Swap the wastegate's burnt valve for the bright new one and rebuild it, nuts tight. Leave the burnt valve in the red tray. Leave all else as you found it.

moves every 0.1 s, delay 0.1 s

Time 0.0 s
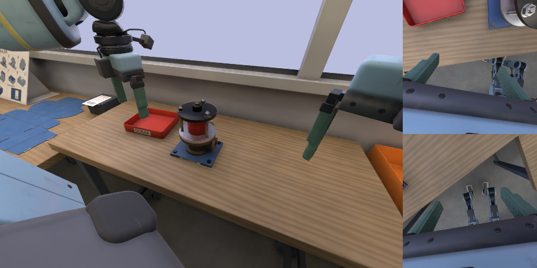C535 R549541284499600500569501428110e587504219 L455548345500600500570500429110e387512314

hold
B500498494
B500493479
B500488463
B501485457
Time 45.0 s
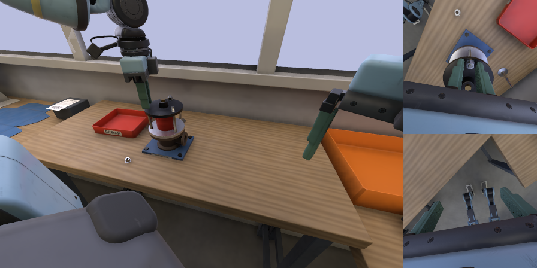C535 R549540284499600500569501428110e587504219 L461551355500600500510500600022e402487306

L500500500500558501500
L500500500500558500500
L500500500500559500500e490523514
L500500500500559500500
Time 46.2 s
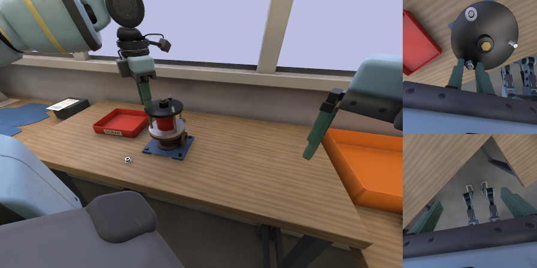C535 R549540284499600500569501428110e587504219 L461551355500600500535500406022e394515323

L500501500500559500500
L500501500500559500500
L500500500500559501500
L500500500500559501500
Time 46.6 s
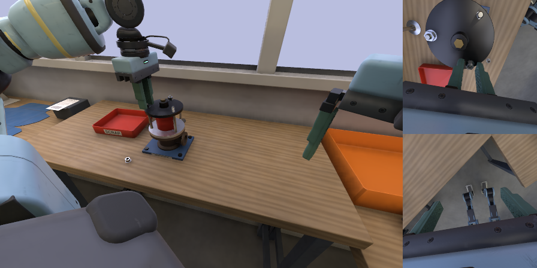C535 R549540284499600500569501428110e587504219 L461551355500600500448500415022e394519325

L500500500500558500500
L500500500500557500500
L501500500500552500500
L501500500500544500478
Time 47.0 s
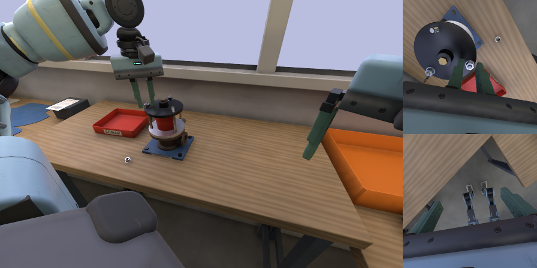C535 R549540284499600500569501428110e587504219 L461551355500600500401500485022e394521326

L500500500500526500500
L500500500500505500500
L500500500500476500500e499494497
L500500500500452500500
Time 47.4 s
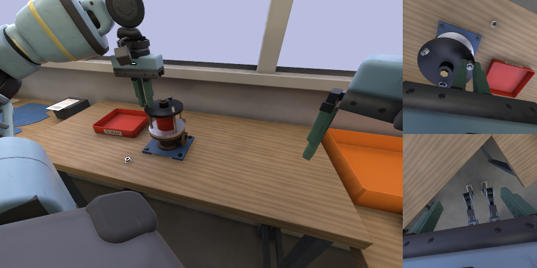C535 R549540284499600500569501428110e587504219 L461551355500600500401500510012e394520326

L500500500500443500500
L500500500500442500500
L500500500500441500500
L500500500500441500500
